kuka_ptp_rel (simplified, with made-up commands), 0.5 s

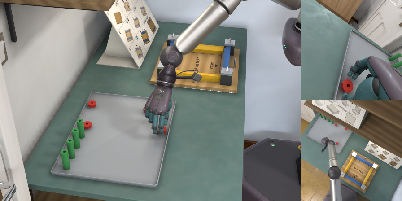R joints -33 71 9 52 30 33 -66, 571 490 832, 0 0 -100, 22 98 0, 40, tips 15 19 124, 24 75 126, 7 75 125, -10 40 66, -21 39 60. Torso joints 702. Base. Camera 414 1660 1755, 14 -81 -57, -99 -17 0

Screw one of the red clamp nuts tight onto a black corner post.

PTP_REL {A1 -0.52, A2 0.77, A3 -1.28, A4 -0.72, A5 1.98, A6 0.61, A7 -1.52}
GRIP(39.8)
